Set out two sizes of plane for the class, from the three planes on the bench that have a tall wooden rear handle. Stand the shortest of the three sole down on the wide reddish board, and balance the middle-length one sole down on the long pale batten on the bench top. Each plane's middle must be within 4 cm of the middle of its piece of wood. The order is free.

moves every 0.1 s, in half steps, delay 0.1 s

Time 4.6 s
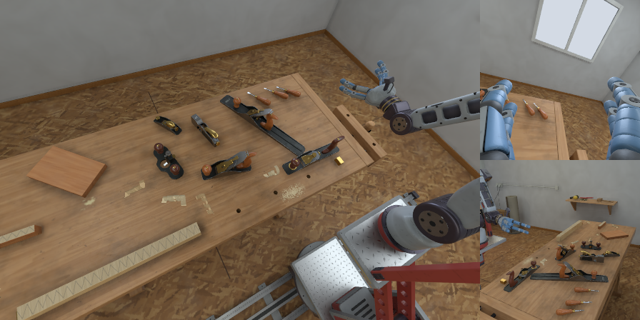C561 R632631421469512594587463533126t518426647i518574647m482574647r482426647e667543314

hold
B500502500
B500506501
B500512502
B500519503
B500526503
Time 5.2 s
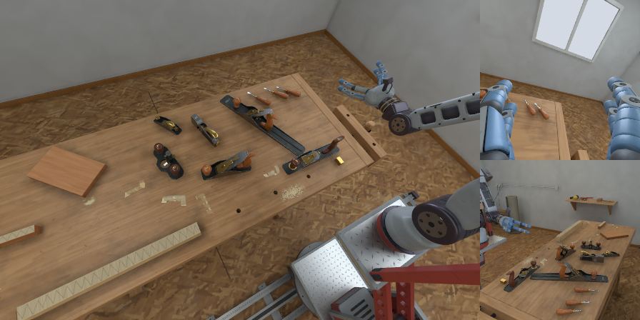C561 R630631420469512594587463533126t518426647i518574647m482574647r482426647e665543313

B500532504
B500537505
B500543506
B500549507
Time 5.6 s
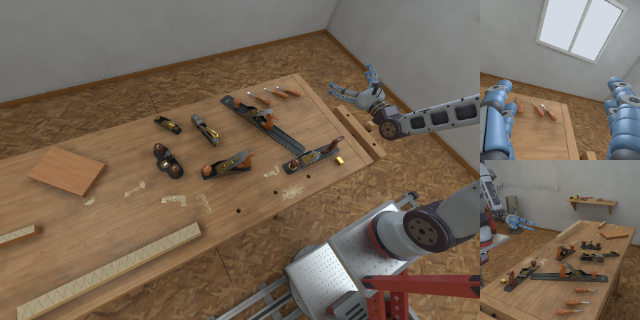C561 R620631414468512594586463534126t518426647i518574647m482574647r482426647e653543308

B501554508
B501558509
B501562509
B502567509
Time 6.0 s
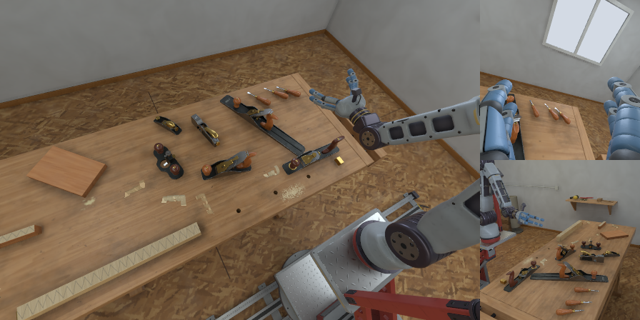C561 R595632402466512593586463536126t518426647i518574647m482574647r482426647e633543297

B503570509
B503573510
B503575511
B504578511
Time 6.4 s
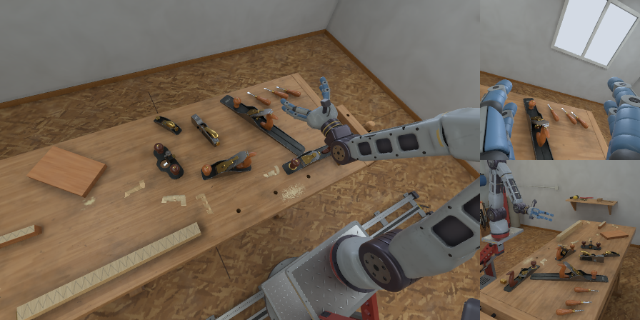C561 R567631387464512592585463538126t518426647i518574647m482574647r482426647e607543283

B505579511
B506580511
B507580511
B507580511
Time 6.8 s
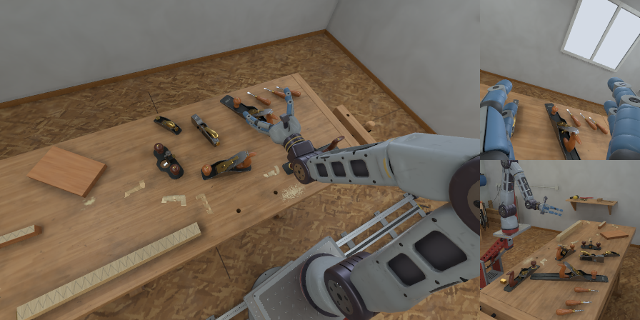C561 R533631370461512591583463541126t518426647i518574647m482574647r482426647e577543268

B507579511
B508577511
B509575511
B509573511
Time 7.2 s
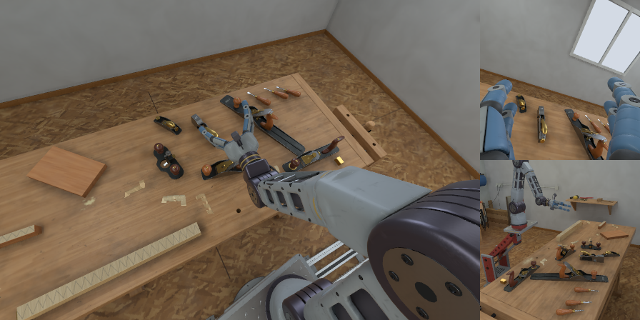C561 R504631355458512590582463543126t518426647i518574647m482574647r482426647e547543252

B508570510
B509567509
B509563509
B509559509
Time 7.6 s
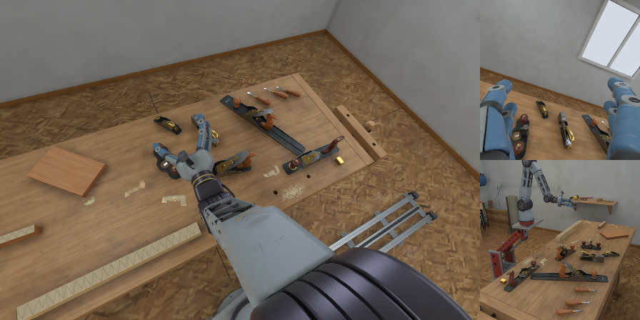C561 R470631337455512589581463546126t518426647i518574647m482574647r482426647e520543238

B508554508
B508549507
B507544506
B506538505
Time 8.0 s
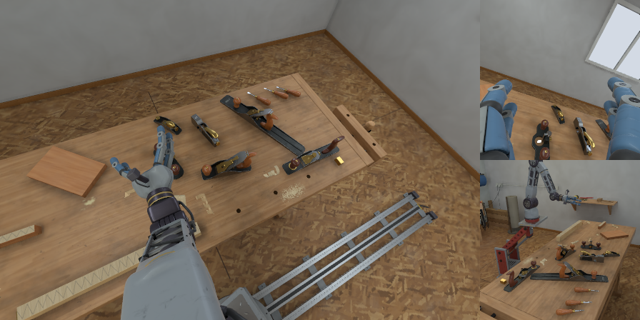C561 R446631325453512588580463547126t518426647i518574647m482574647r482426647e498543226

B506532504
B505526504
B503520503
B502514502
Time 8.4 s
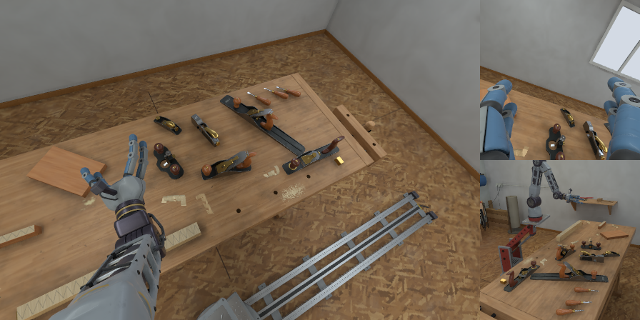C561 R432632318452512587579463549126t518426647i518574647m482574647r482426647e485543219

B502507501
hold
hold
hold
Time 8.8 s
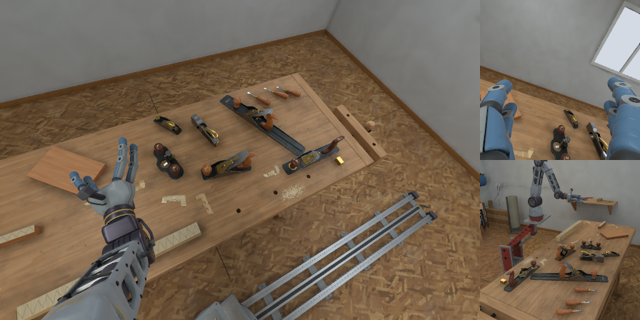C561 R428631315452512587579463549126t518426647i518574647m482574647r482426647e482543218

hold
R507508505498506501500t500502500i500498500m500498500r500502500
R517518511496514500500t500505500i500495500m500495500r500505500
R527528519492522502500t500509500i500492500m500492500r500508500
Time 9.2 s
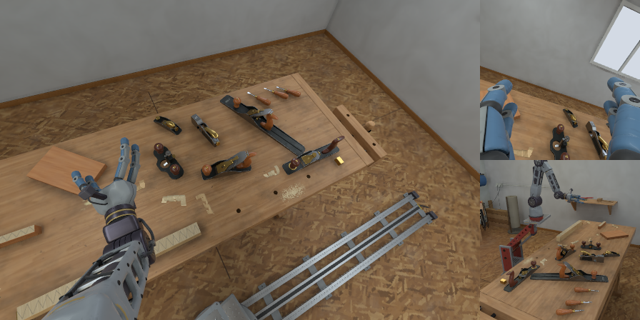C561 R429632316454512588580463547126t518427647i518572647m482572647r482427647e482543218

R534534525490530503500t500510500i500490500m500490500r500510500
R540542531489534504500t500503501i500495501m500495501r500505501
R544544530489538504500t500513502i500479503m500479503r500521503
R545546532489538504500t500497499i500500499m500500499r500500499
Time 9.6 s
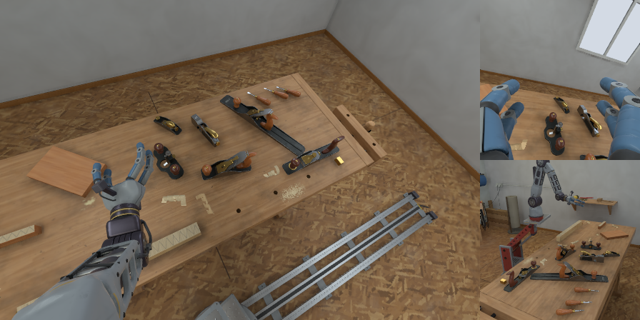C561 R437640321472518594589468532111t518436647i518563647m482563647r482437647e478545222

R545546532489540504500t500500499i500500499m500500499r500500499
R546546534490540506500t500497499i500504498m500504498r500496498
R543544533490540508500t500514501i500480500m500480500r500520500
R543546533490540508500t500501499i500501499m500501499r500499499
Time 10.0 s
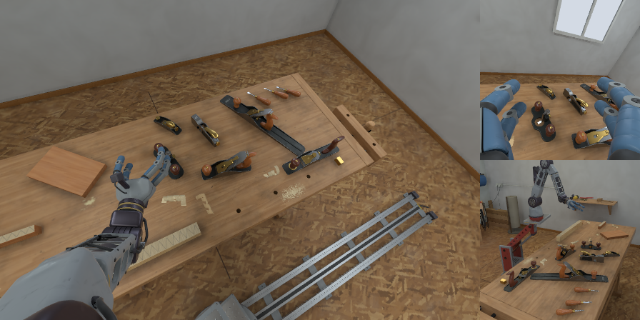C561 R445648327494524597595472513106t518437647i518559647m482559647r482441647e472548230

R545546532490540508500t500499499
R545546532490538508500
R543544533491538509500i500506499m500506499r500494499
R544544535492540511500t500499500
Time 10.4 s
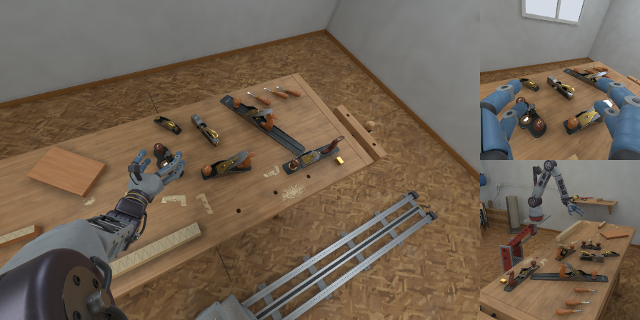C561 R456658334521531593596478485103t518440647i518559647m482559647r482441647e466553239

R544544535492540511500
R546544534494538510500
R543544533494538510500
R544546535494540510500
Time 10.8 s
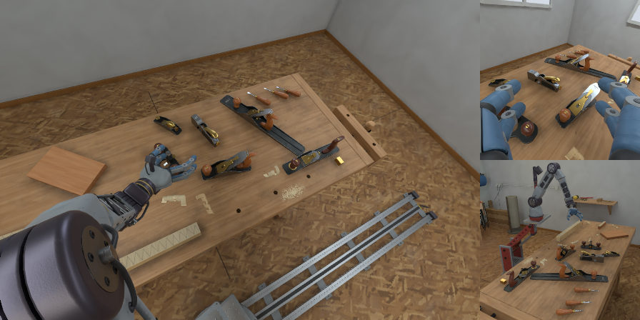C561 R466668341542537582591484461105t518439647i518560646m482560646r482440646e463560248

R544544535495540512500
R546544534497538511500
R543544533497538511500
R544544535497538511500
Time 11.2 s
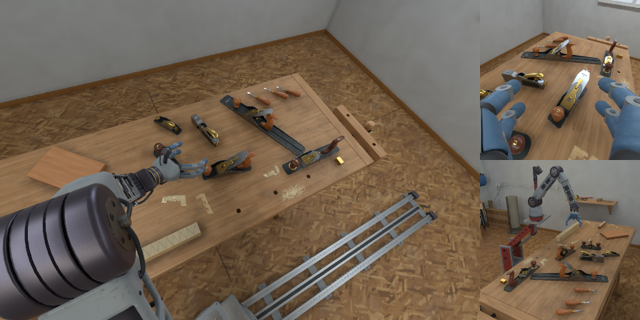C561 R476677347560544567578489438105t518439647i518560646m482560646r482440646e461568259

R544544535498538513500
R546544534500538512500
R544544535500538512500
R544542535500538512500
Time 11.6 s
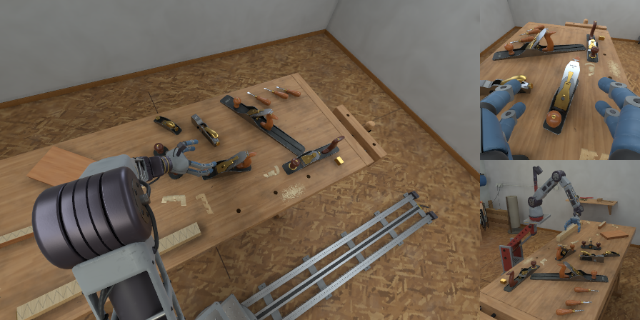C561 R485686353572550549559494419105t518439647i518560646m482560646r482440646e462577269

R546542534501538511500
R543540531501536511500
R536536528502532508500
R529526523502524508500
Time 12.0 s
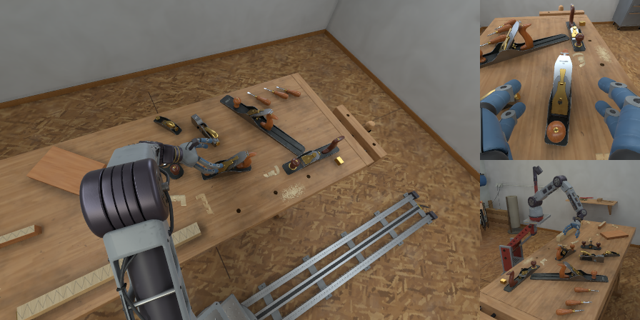C561 R494695359578555529536498407105t518439647i518560646m482560646r482440646e465588279

R520520516501516506500
R512508509502508503500
R504506503500504500500
R500500500
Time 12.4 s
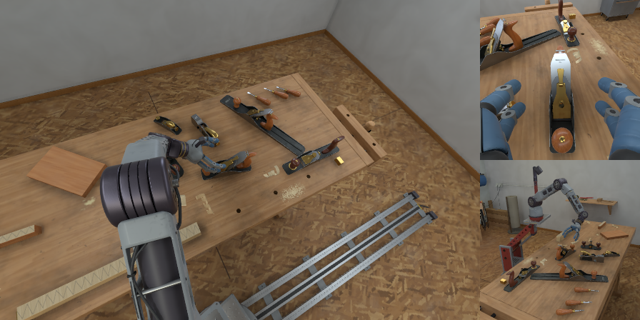C561 R498698362579558522527500404105t518439647i518560646m482560646r482440646e467594284

hold
hold
hold
R514512504t500504500i500498500m500498500r500502500
R527528508t500507500i500494500m500494500r500506500
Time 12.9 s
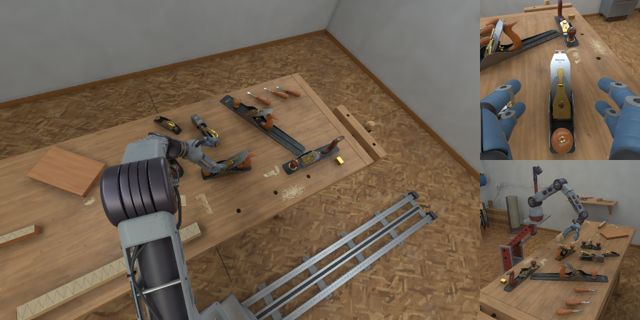C561 R498698362579557521526500403105t518439647i518560646m482560646r482440646e467595284

R545546512t500510500i500491500m500491500r500509500
R553558514t500510500i500489500m500489500r500511500
R566568516t500505501i500489501m500489501r500511501
R569572517t500494500i500499500m500499500r500501500
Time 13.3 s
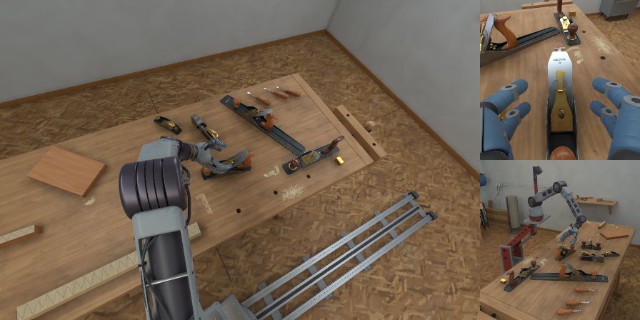C561 R507708364579557521526500403084t518450647i518551646m482551646r482449646e471600288

R564566517t500496500i500499500m500499500r500501500
R554558516t500501500
R541542512t500506500i500499500m500499500r500501500
R532532508t500511500i500486500m500486500r500514500
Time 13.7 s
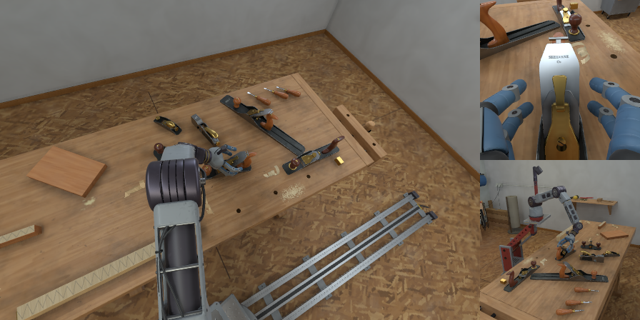C561 R519720367579557521526500403084t518448647i518548647m482548647r482452647e478610294

R519518505t500521498i500470496m500470496r500530496
R512512505t500501500i500498500m500498500r500502500
R505504502i500511500m500511500r500489500
hold
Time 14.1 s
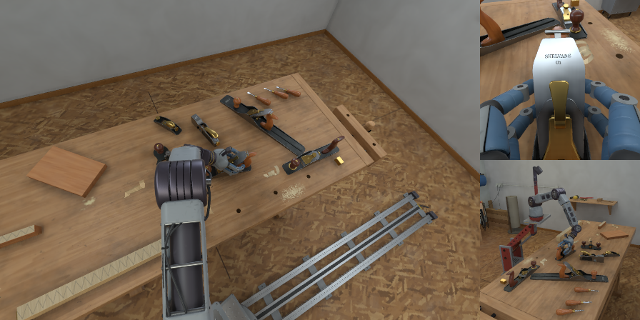C561 R523724368579558521526500403057t518460647i518533646m482533646r482467646e481614295

hold
hold
hold
Rt500521499i500485500m500485500r500515500
Rt500523500i500490502m500489502r500511502
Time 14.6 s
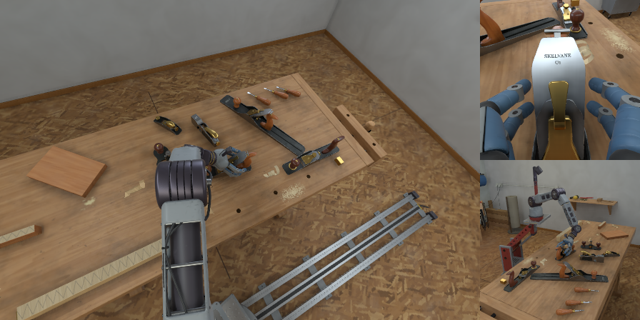C561 R523724368579557521526500403078t518453647i518547646m482547646r482453646e481614296

Rt500522500i500491502m500490502r500510502
Rt500514500i500491502m500491502r500509502
Ri500490501m500489501r500511501
Ri500489500m500488500r500512500
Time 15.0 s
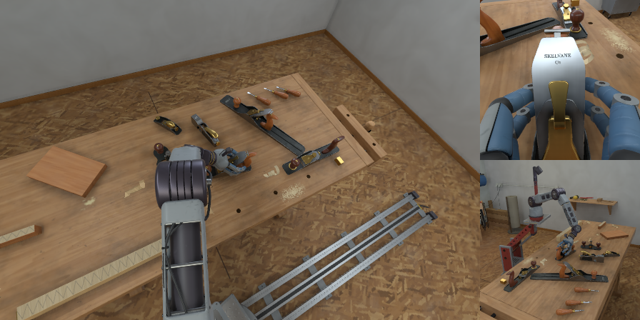C561 R523724368579557521526500404045t518476647i518537648m482537648r482463648e481614296

Ri500488500m500487500r500513500
Ri500488500m500487499r500513499
Ri500488499m500487498r500513498
Ri500488498m500489498r500511498
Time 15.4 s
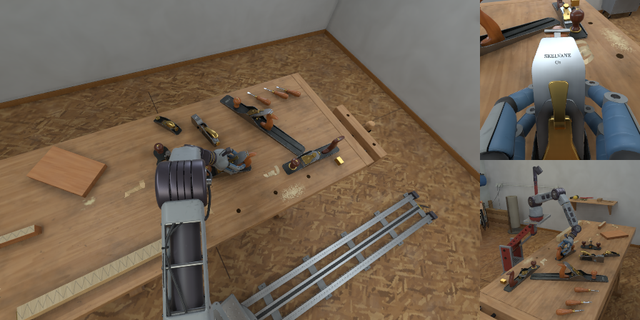C561 R523724368579557521526500403026t518482647i518524649m482523649r482477649e481614296

Ri500489498
hold
Rm500496499r500505499
Rt500504500i500499500m500499500r500501500
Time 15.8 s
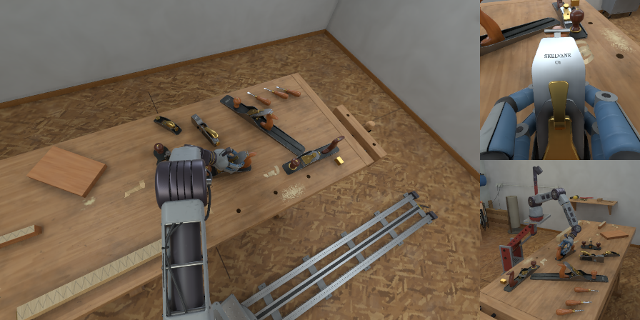C561 R523724368579557521526500403013t518482647i518511647m482512647r482488647e481614296

Rt500506500
Rt500506500
Rt500510495i500483491m500482491r500519491
Rt500520489i500467479m500466480r500534480
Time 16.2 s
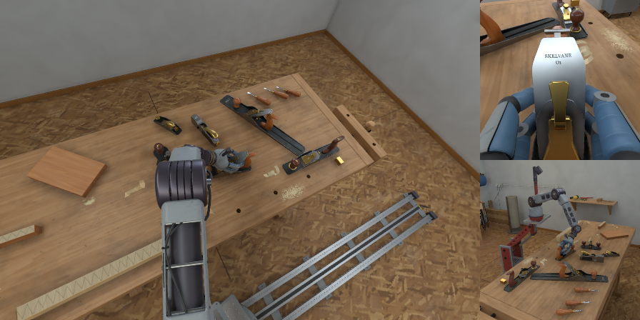C561 R523724368579557521526500403008t518486647i518510647m482512647r482488647e481614296

Rt500527483i500458468m500458469r500543469
Rt500523486i500467477m500463474r500539473
Ri500470479m500466476r500536475
Ri500471480m500466477
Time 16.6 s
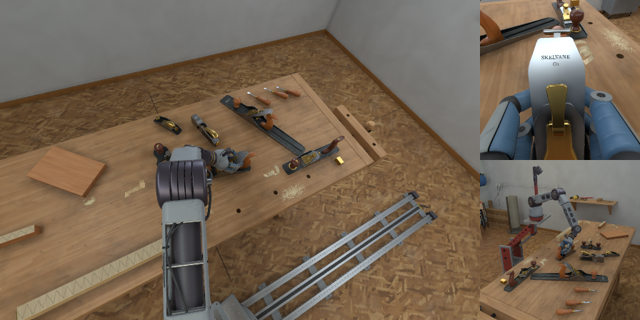C561 R524725368579557521526500403000t518491645i518500642m482505643r482495643e481615296

Rt500524485
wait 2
R496490500500498504500i500471480
R496480500499498507500
R498468501498500508500
R499456503498500508500i500472481
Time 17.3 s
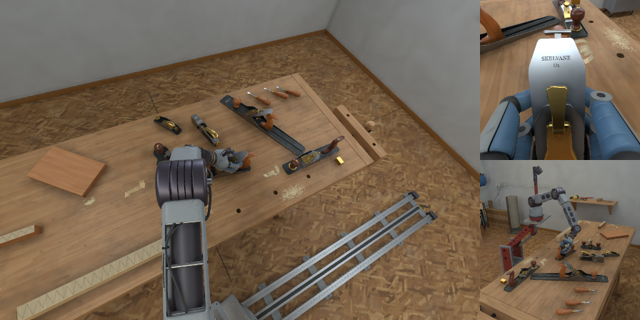C561 R523724368578559522527500404000t518491644i518500642m482505643r482495643e481613295

R498450501498500508500i500470478m500465476
R495442498499500510500i500470479
R497444499499500510500
R497454499
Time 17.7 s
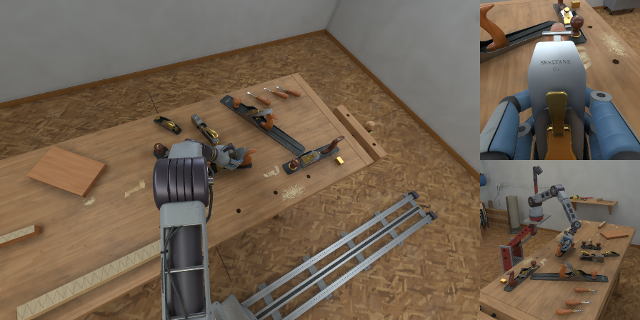C561 R523715368576561521527500404000t518490644i518499641m482505643r482495643e482607293

R499474498
hold
hold
hold
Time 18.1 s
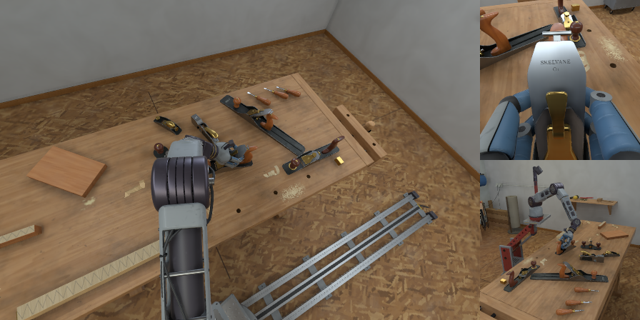C561 R523712368576562521527500404000t518490644i518499641m482505643r482495643e483603291

hold
R495474498498500508500
R492454498
R481430499499496507500
R466426496498492505500
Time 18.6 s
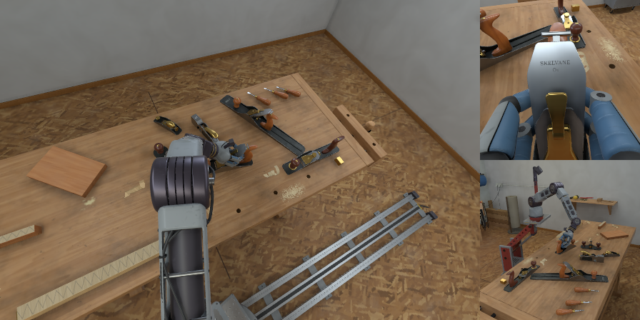C561 R523708368575562521527500404000t518490644i518499641m482505643r482494643e483600290

R441422496498484505500
R416428494497478506500
R397440495499474507500
R386456492499472507500
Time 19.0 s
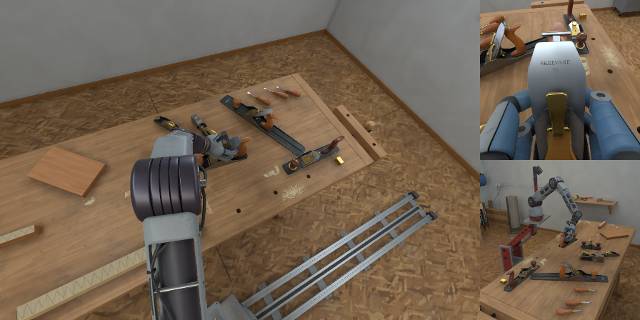C561 R513695368573563529537500407000t518490644i518499641m482505643r482495643e478589283

R382470492498470505500
R380478493497468506500
R380486493497468506500
R380490493497468506500
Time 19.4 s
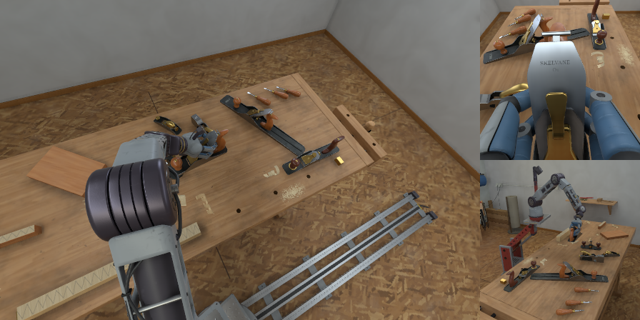C561 R489689368565563543555501416000t518490644i518499641m482505643r482494643e469583276

R379494492498468505500
R380494493498468505500
R381492491497468506500
R382490492497468506500
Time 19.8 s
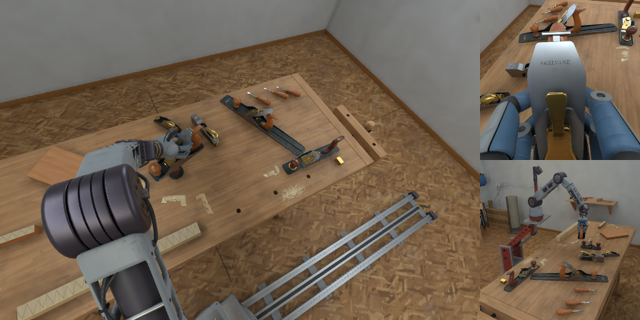C561 R465689367553563557572501431000t518490644i518499641m482505643r482495643e459581272

R382490492496468505500
R380492493496468505500
R380492493496468505500
R382492492496468505500
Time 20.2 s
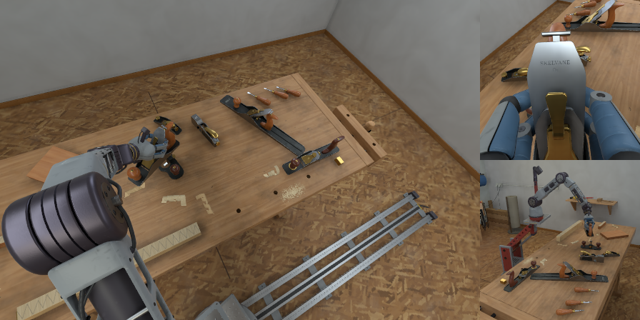C561 R440689367539564567585502448000t518490644i518499641m482505643r482494643e450582268

R382492494496468505500
R384492493496468505500
R382492492496468505500
R383492492495466503500
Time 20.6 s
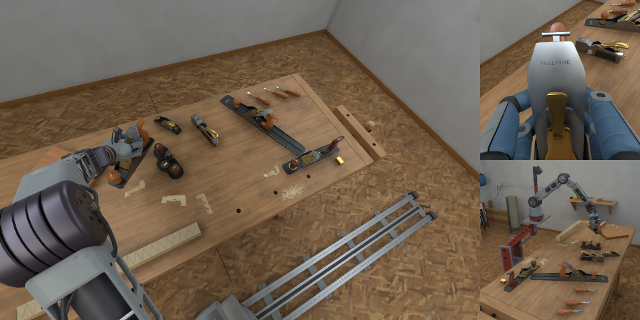C561 R416689367523564574595503468000t518490644i518499641m482505643r482494643e443584264

R382492494495466503500
R384490493495468503500
R382490494495468503500
R384492493495468503500
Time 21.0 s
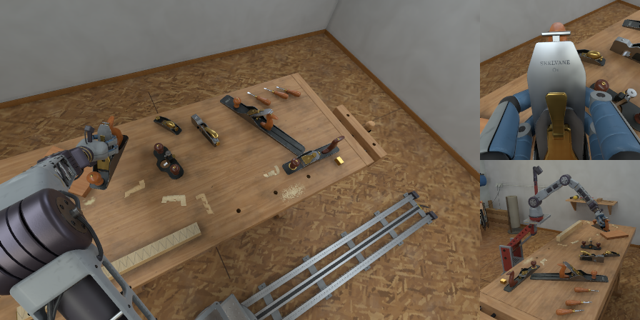C561 R392689367506564577599503490000t518490644i518499641m482505643r482494643e436588263

R384490493497468502500
R384492493494468501500
R382496494494466501500
R385502495494466501500
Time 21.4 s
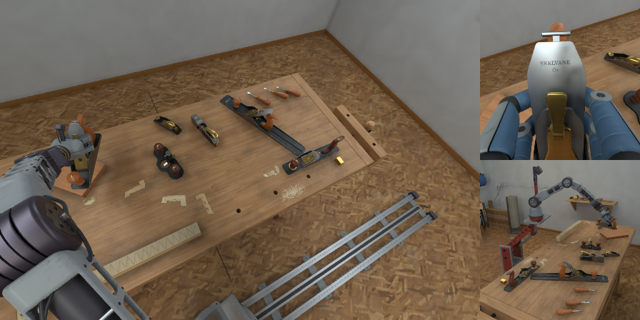C561 R367689366489564576599503512000t518490644i518499641m482505643r482495643e429595262

R389512493496468500500
R391524494496470500500
R403542494496472500500
R417558495497476502500
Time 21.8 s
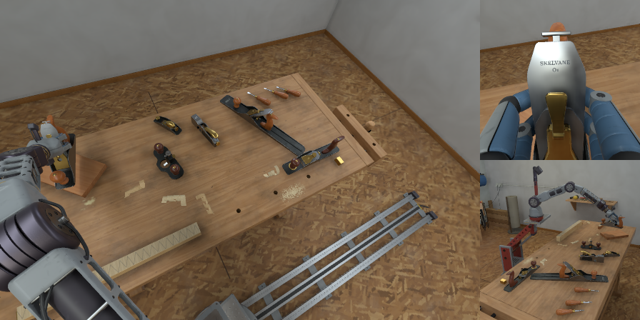C561 R344693366473564571594503533000t518490644i518499641m482505643r482495643e422609263

R444566494496482500500
R468568495496490500500
R491556496496494500500
R500544496496498500500
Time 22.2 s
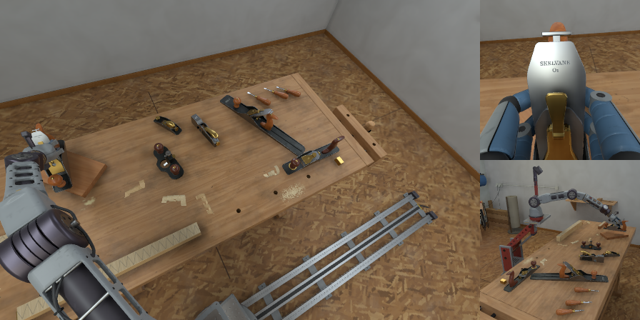C561 R330708366464564567589504545000t518490645i518499641m482505643r482495643e416627265

R507526496
R508518493
R508512493
R505510493
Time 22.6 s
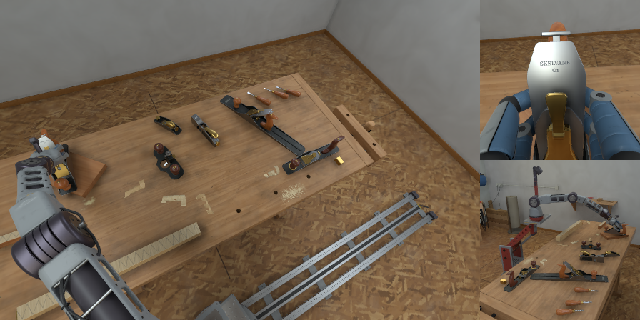C561 R329716366462564567589504546000t518490645i518499641m482505643r482495643e416635266

R506504494
hold
R506498494
hold
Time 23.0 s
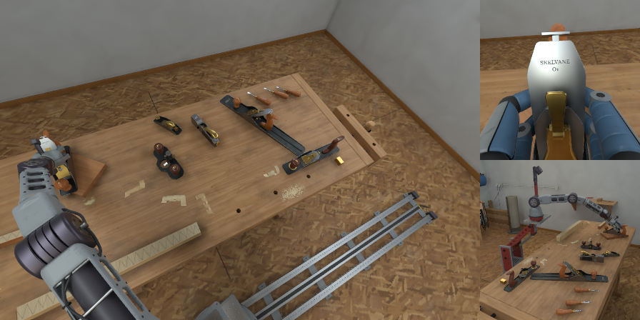C561 R329718366463564567589504546000t518490645i518498641m482505643r482495643e416636266

hold
Rt500489500i500512505m500503500r500498500
Rt500478503i500514506m500511503r500489503
Rt500476504i500516507m500514504r500486504
Rt500474503i500516507m500517505r500483505
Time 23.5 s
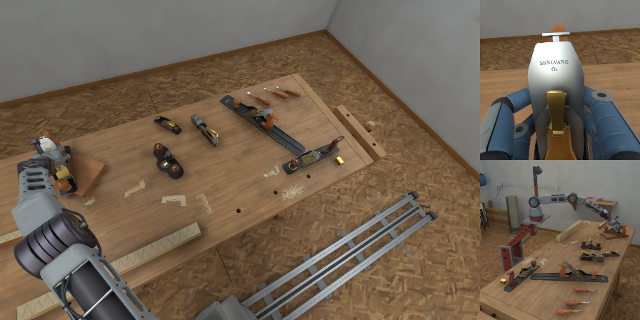C561 R329717365463565567589504546009t518476646i518502642m482512645r482489645e416636266

Rt500478499i500517506m500517504r500485503
R504514503499500494500t500486498i500517506m500513502r500487501
Rt500494498i500517505m500510499r500489499
Rt500498499i500515502m500510498r500489499
